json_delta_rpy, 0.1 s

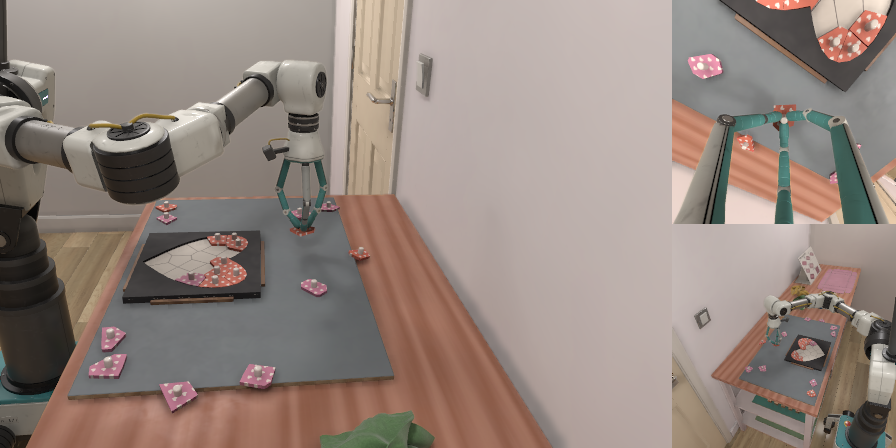R 652 -170 70, 1 0 -100, -5 100 0, 7, tips 0 -10 199, 8 5 199, -8 5 199. Base. Camera 568 -1173 535, 14 90 -42, 99 -13 4

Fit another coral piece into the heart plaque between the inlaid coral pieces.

{"arm": {"position": {"x": -9.7, "y": -1.8, "z": -0.2}, "rotation": {"roll": 0.1, "pitch": 0.2, "yaw": -9.3}, "grip": 0.00}}
